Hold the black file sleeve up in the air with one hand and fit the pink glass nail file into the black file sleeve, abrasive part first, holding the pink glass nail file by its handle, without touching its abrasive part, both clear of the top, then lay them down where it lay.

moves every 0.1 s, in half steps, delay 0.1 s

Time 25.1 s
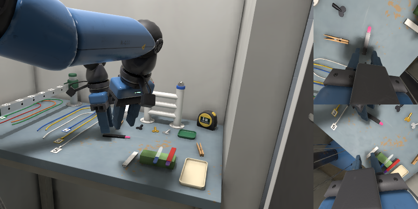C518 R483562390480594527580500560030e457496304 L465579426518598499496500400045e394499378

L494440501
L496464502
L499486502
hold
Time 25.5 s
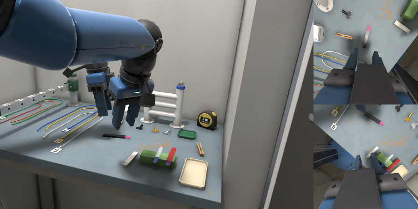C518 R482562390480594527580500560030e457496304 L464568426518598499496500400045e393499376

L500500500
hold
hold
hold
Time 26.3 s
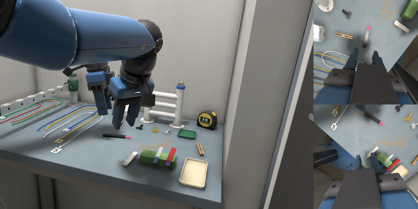C518 R482562390480594527580500560030e457496304 L464568426518598499496500400045e393499376

hold
hold
hold
hold
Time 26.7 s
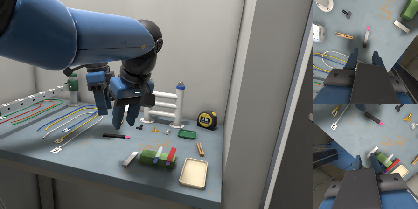C518 R482562390480594527580500560030e457496304 L464568426518598499496500400045e393499376

done
